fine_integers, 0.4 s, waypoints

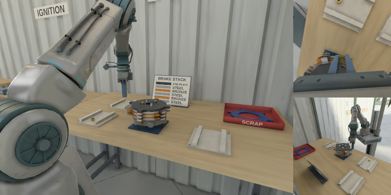R 479 446 154, 0 1 -100, 55 83 1, 16. Base. Camera 90 -324 370, 55 79 -27, 82 -57 -2
47911,44632,15357,9061,30060,117,1613,0,0,0

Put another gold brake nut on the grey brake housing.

53968,38189,15704,-4610,31057,41,43,3,1,9
